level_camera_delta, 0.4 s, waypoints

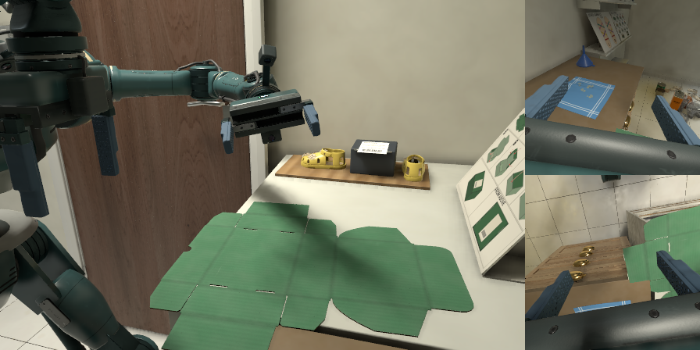R -209 144 400, 0 100 0, 23 0 97, 110. L 8 126 521, 5 14 -99, -99 17 -3, 110. Base. Camera 382, -1 33 94, 100 3 0

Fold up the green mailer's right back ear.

R500500500 L482580554539549417500
